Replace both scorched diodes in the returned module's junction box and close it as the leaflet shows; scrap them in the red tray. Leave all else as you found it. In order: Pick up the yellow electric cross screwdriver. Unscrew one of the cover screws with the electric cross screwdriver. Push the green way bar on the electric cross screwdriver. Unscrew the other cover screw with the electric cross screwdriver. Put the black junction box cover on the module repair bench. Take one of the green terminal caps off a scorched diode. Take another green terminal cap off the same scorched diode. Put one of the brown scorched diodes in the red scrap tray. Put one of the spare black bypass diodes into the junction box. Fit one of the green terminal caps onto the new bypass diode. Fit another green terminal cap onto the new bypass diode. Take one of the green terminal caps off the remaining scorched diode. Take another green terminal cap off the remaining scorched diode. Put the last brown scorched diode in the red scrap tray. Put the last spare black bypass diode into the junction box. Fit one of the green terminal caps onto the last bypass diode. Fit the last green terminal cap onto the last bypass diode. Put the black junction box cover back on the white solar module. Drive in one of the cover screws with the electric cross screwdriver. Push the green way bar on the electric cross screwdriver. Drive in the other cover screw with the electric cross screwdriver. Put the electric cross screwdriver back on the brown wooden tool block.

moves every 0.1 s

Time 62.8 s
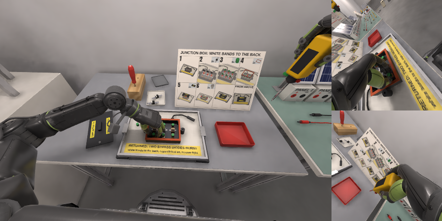C548 R599537336500600500472500596036t517520624i522571626m504572625r487567621l472567609e626536258 L485613320503600500400503506014t515467624i523438625m506439625r490460566l479461560e390577296 E504548

hold
Lm500500501
L498499500i500504500m500504500
Lm500504500
Li500504500m500505500
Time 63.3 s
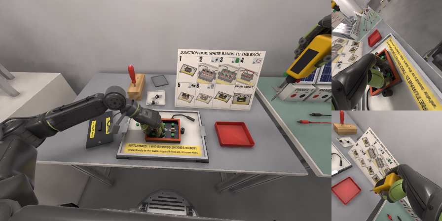C548 R599537336500600500472500596036t517520624i522571626m504572625r487567621l472567609e626536258 L485613320503600500400503506011t515467624i523441625m506441625r490460566l479461560e390577296 E504548

Li500504500m500504500
Li500504500m500504500
Li500505500m500505500
Lt500497499i500501499m500501499
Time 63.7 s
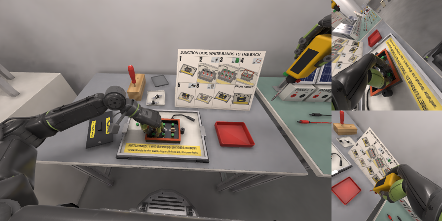C548 R599537336500600500472500596036t517520624i522571626m504572625r487567621l472567609e626536258 L485613320503600500400503506008t515467624i524444626m506445626r490460566l479461560e390577296 E504548

Lt501491498i499504498m500503498r500499498l500500498
Lt502485495i498506497m499506496r500500497l500500497
Lt501485495i498508497m499507496l501500497
Li498509497m499508496r500500497l501500497
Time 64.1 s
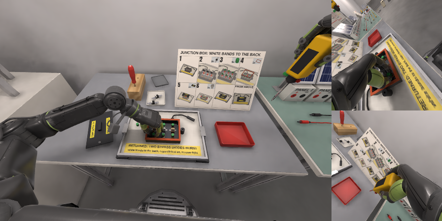C548 R599537336500600500472500596036t517520624i522571626m504572625r487567621l472567609e626536258 L484613320503600500400503506004t515464623i523444625m506446624r491460564l479461557e390577296 E504548

Lr500500497
Rr501495499 Lm500507497l500500498
L499499499r499500497l500500498
hold
Lt502486495r500499497l500499498
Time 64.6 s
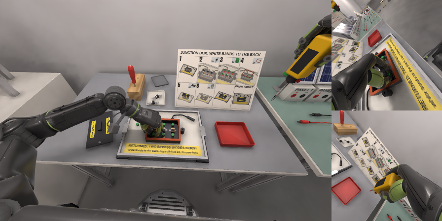C548 R599537336500600500472500596036t517520624i522571626m504571625r488566622l472567609e626536258 L484613320503600500400503506004t515464623i523445625m506447624r490460559l479461554e390578296 E504548

L499496499
L499492499
L499485499i498510496r499499498l500499498
L497482498
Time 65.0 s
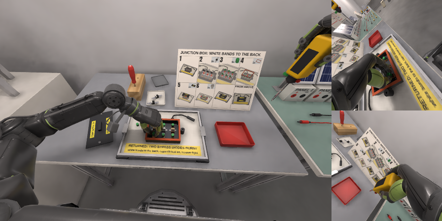C548 R599537336500600500472500596036t517520624i522571626m504571625r488566622l472567609e626536258 L485610320504600500400504506004t515464623i524445625m506447625r490459557l479460552e390576297 E504548

L488486497
L476491497500500499500r500498499l500499499
L461495496
L452499494500500498500
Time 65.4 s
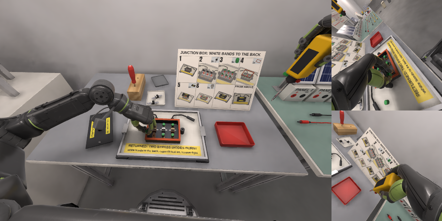C548 R599537336500600500472500596036t517520624i522571626m504571625r488566622l472567609e626536258 L475606319504600500400504506003t515464623i524445625m506447625r490457556l478458551e383573290 E504548

L459503495
L473507496
L487512499
L495516500
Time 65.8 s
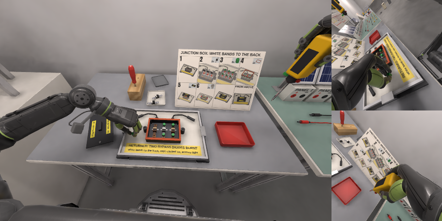C548 R599537336500600500472500596036t517520624i522571626m504571625r488566622l472567609e627536259 L463609318506600500400506506003t515464623i524445625m506447625r490457556l478458550e375571280 E504548

L499516499
L500514498
L499510498
L499507499
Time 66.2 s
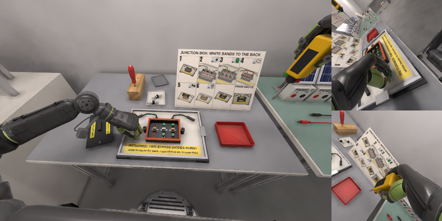C548 R599537336500600500472500596036t517520624i522571626m504571625r488566622l472567609e627536258 L463615318506600500400506506003t515464623i524445625m506447625r490457556l478458550e375572279 E504548

hold
hold
hold
Lt501493498i499505498m500503499
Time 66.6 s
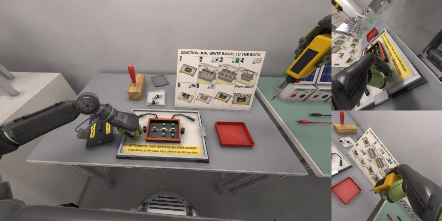C548 R599537336500600500472500596036t517520624i522571626m504571625r488566622l472567609e627536258 L463616318506600500400506506003t515464623i524445625m506447624r490457556l478458550e375573279 E504548

Lt499500500i500501500m500501500
Lt500502500i500498500m500498500
Lt500504500i500495500m500496500
Li500495500m500495500
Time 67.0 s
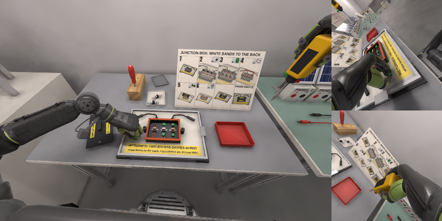C548 R599537336500600500472500596036t517520624i522571626m504571625r488566622l472567609e627536258 L463616318506600500400506506008t515467624i524443625m506445625r490457556l478458550e375573279 E504548

hold
Lt501500500i500496500m500495500r500502504l500501503
Rt500534489r501495498 Lm500496500
Lt500500501r500502507l501502506
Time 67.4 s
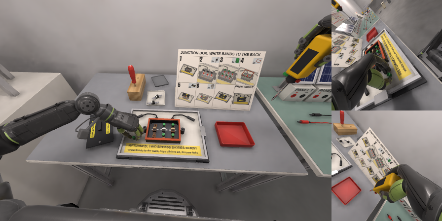C548 R599537336500600500472500596036t517520624i522571626m504571625r488566622l472567609e627536258 L463616318506600500400506506016t515469624i524438625m506439625r490459559l478459553e375573279 E504548

Lm500498500l501501503
L499497499r500500504l501502503
L499492499t500501500r500500502l501501503
L500487499r500500502
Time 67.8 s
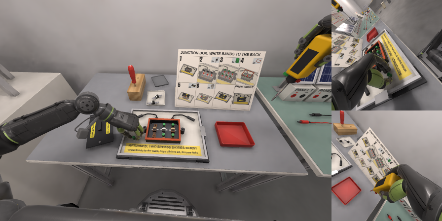C548 R599537336500600500472500596036t517520624i522571626m504571625r488566621l472567609e627536258 L463615318506600500400506506017t515469625i524437625m506437625r490459564l479461557e375572279 E504548

L500483499r500500502l500500502
L504483501e502494507
L511486504
L524491509
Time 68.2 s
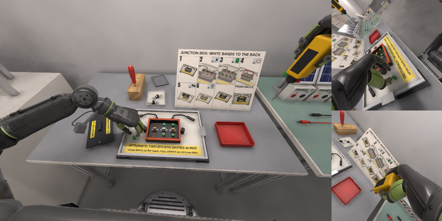C548 R599537336500600500472500596036t517520624i522571626m504571625r488566621l472567609e627536259 L465609319506600500400506506018t515470624i524437625m506437625r490459566l479461559e377571282 E504548

L539496514500500501500
L544499516500499502500
L539501514
L525505509
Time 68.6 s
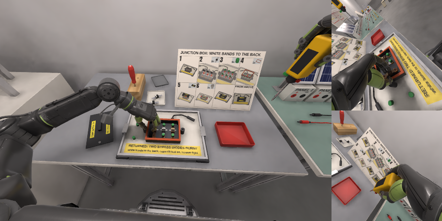C548 R599537336500600499472501596036t517520624i522571626m504571625r488566621l472567609e626536258 L482608325503600499400504505018t515470624i524437625m506437625r490459566l479461559e390575297 E504548

L511511503
L501513500
L498510499
L498506500
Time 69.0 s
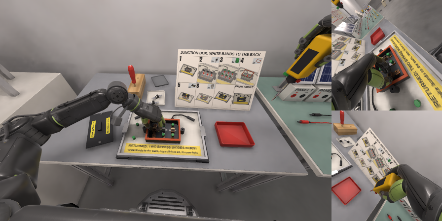C548 R599537335500600500472500596036t517520624i522571626m504571625r488566621l472567609e626536258 L485613326504600500400504505016t515468624i524437625m506437625r490459566l479461559e392578298 E504548

hold
hold
L498502499t500503501
Lt500504501
Lt500503500i500504500m500504500
